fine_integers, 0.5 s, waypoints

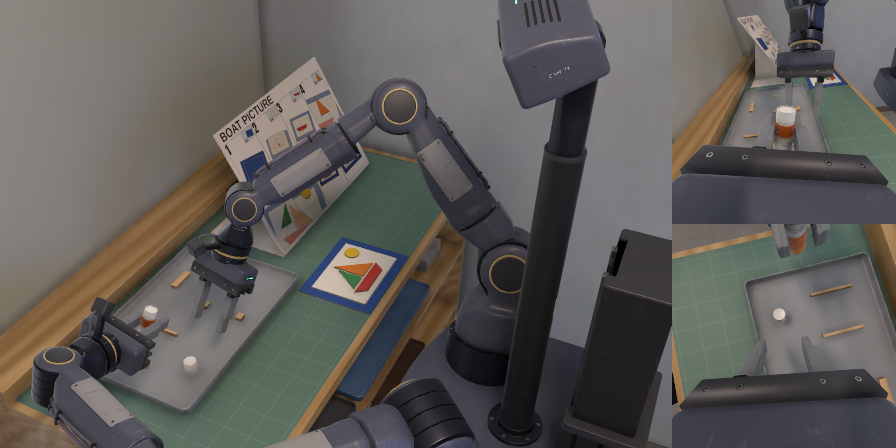R 523 73 84, 12 47 -88, 98 -17 5, 50. L 562 169 148, 2 -95 -31, -97 5 -22, 23. Base. Camera -156 877 1053, 37 -71 -60, -89 -45 -1
52320,7278,8431,-21303,-18095,-5919,4998,56163,16871,14812,13067,-16201,11964,2251,0,0,0

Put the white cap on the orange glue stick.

52918,10432,7370,-19953,-18424,-5580,4998,57083,19974,14894,13987,-14018,10782,0,6,-11,1
